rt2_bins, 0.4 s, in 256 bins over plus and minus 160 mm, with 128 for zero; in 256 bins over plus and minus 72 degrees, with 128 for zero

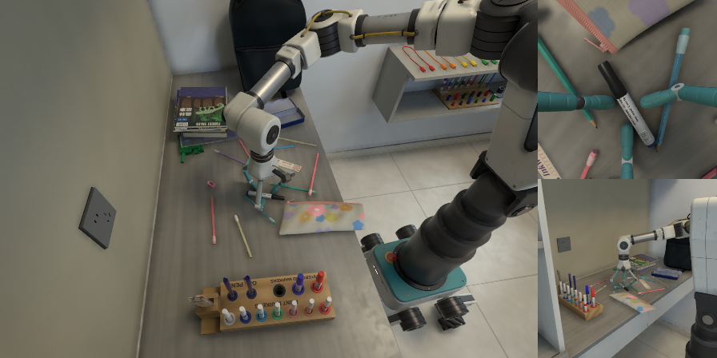R 544 -223 -20, 0 0 -100, 100 10 0, 35, tips 0 -24 167, 21 12 168, -21 12 167. Base. Camera 622 250 697, -12 -60 -79, -97 23 -3

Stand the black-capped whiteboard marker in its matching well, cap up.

0 122 131 152 127 128 120 204 128 128 128 128 128 128 128 128 128 128 128 128
